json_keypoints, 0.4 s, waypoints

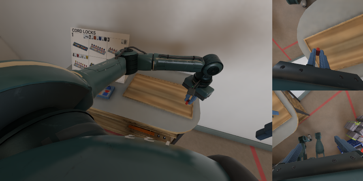R 343 -177 1032, 0 0 -100, 0 -100 0, 110. L 505 51 851, 0 0 -100, 32 95 0, 13. Base. Head 40 48. Camera 90 50 1281, 52 43 -74, 64 -77 0
{"right": {"points": [343.3, -176.6, 1152.0, 343.3, -111.6, 1032.0, 343.3, -241.6, 1032.0]}, "left": {"points": [505.4, 51.2, 970.8, 510.4, 66.6, 850.8, 499.9, 35.4, 850.9]}, "base": [0.0, 0.0, 0.000], "head": [0.690, 0.837]}

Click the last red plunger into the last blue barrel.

{"right": {"points": [343.3, -176.4, 1151.8, 343.3, -111.4, 1031.8, 343.3, -241.4, 1031.8]}, "left": {"points": [449.9, 189.5, 992.7, 454.7, 197.7, 872.6, 443.4, 181.2, 872.7]}}
